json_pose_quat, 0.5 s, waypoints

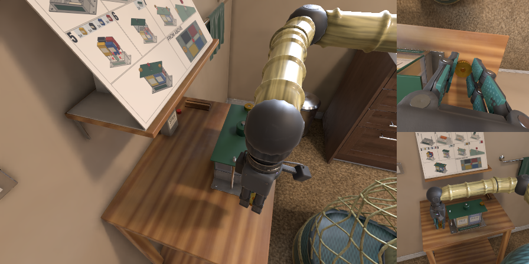R 558 327 129, -1 1 -100, 3 100 1, 27. Camera 541 567 581, 38 -59 -71, -87 -49 -7
{"arm": {"position": [0.558, 0.327, 0.129], "rotation": [0.006, -0.013, -1.000, -0.005], "gripper": 0.027}}

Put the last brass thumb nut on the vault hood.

{"arm": {"position": [0.600, 0.304, 0.191], "rotation": [0.008, 0.213, -0.977, -0.003], "gripper": 0.022}}
